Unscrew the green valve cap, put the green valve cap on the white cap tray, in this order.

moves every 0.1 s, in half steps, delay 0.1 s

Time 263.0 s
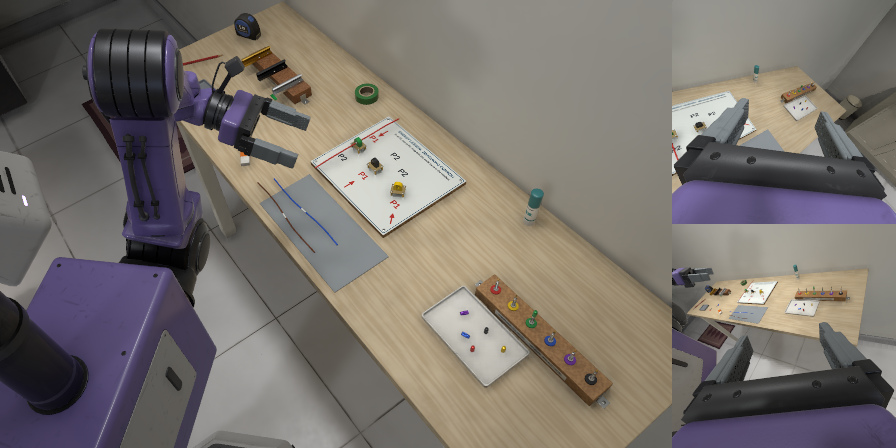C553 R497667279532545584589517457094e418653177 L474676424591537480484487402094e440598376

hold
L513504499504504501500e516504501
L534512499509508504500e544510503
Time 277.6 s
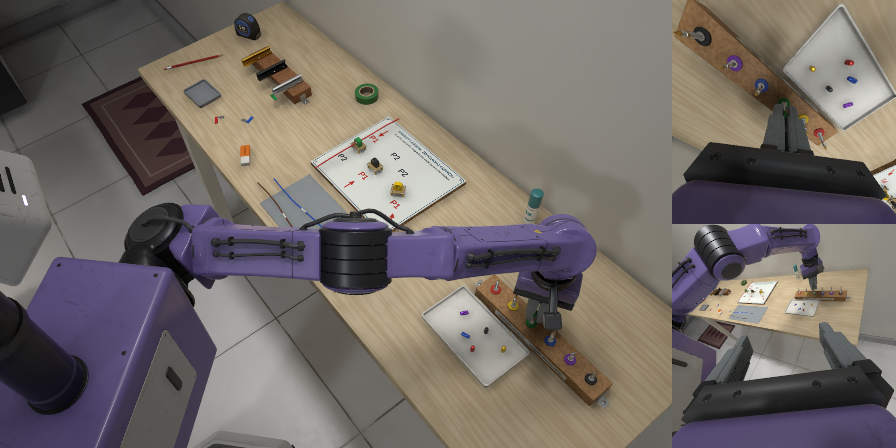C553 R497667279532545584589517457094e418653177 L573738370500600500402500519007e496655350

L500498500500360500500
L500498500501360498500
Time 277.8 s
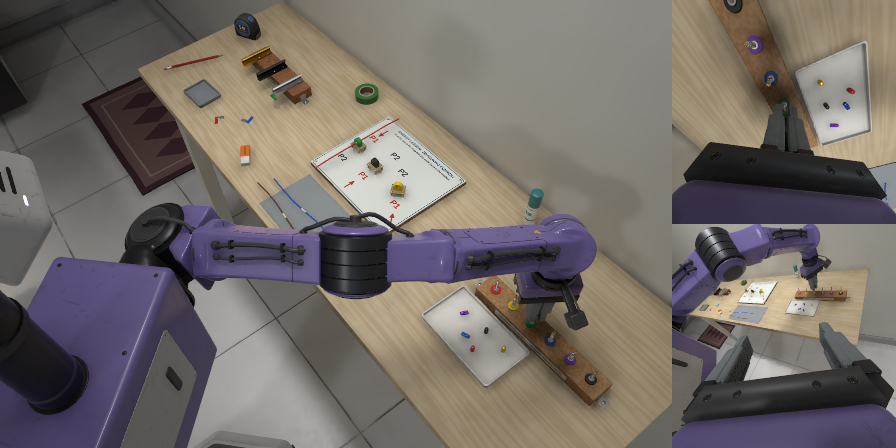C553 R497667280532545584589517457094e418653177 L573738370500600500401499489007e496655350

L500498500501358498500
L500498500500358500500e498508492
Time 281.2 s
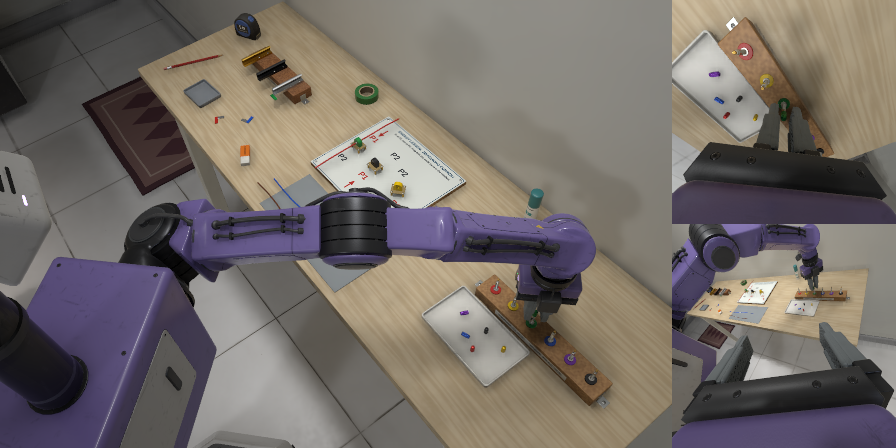C553 R497667279532545584589517457094e418653177 L573738370500600500593500464017e497650357

L500500500500636500500
L500500500500600500500
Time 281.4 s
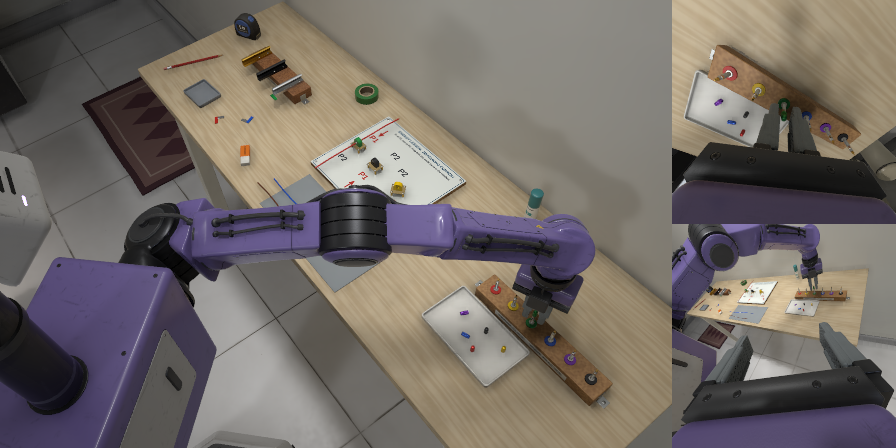C553 R497667279532545584589517457094e418653177 L573738370500600500571500430017e497649359

L500500500500552500483
L500500500500480500500e497502491
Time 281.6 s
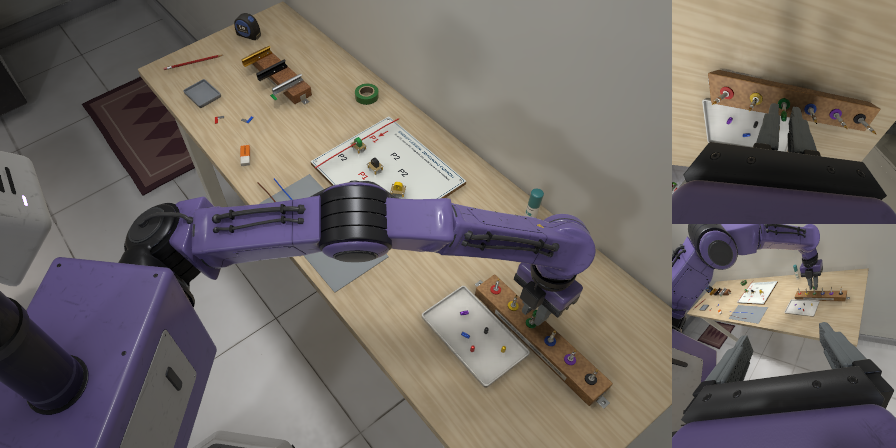C553 R497667279532545584589517457094e418653177 L573738370500600500556500417015e497649360

L500500500500418500500
L500500500500378500500
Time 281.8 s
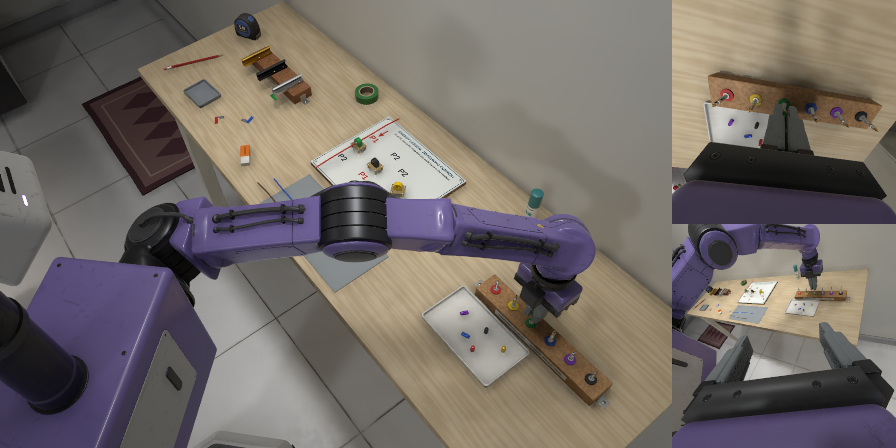C553 R497667279532545584589517457094e418653177 L573738370500600500568500427007e497649359

L500500500500362500500
L500498500500358500500
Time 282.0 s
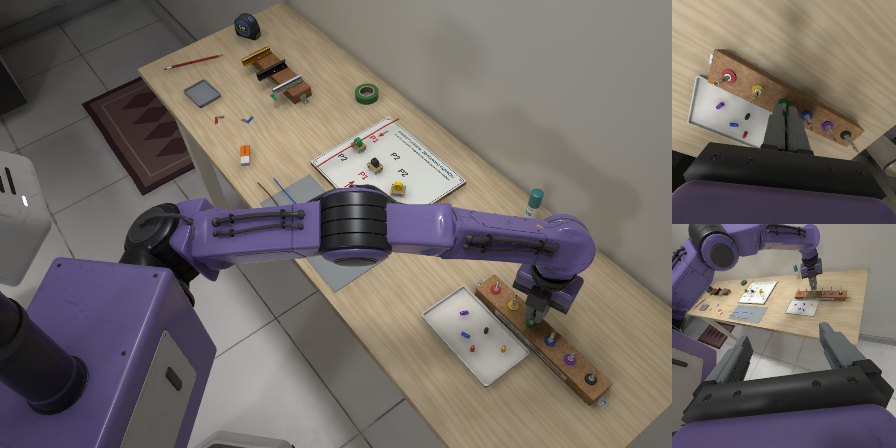C553 R497667279532545584589517457094e418653177 L573738370500600500591500458007e497650358

L500498500500356500500e496506481
L500498500500356500500
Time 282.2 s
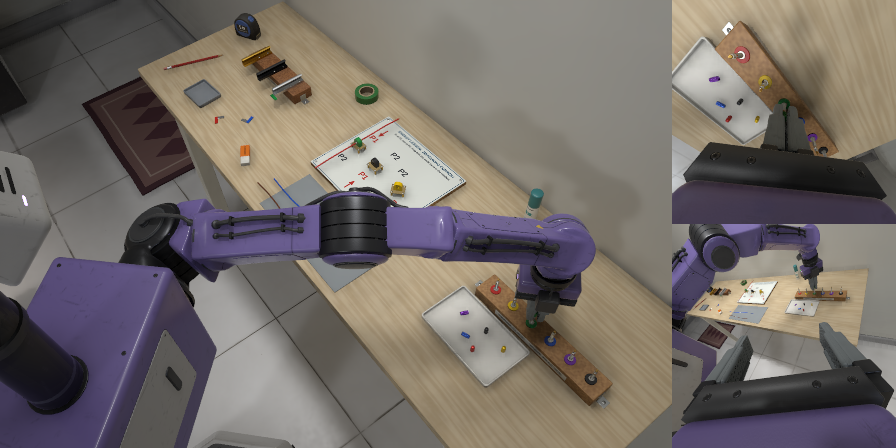C553 R497667280532545584589517457094e418653177 L573738370500600500600500499007e497650357

L500498500500356500500
L500498500500356500500
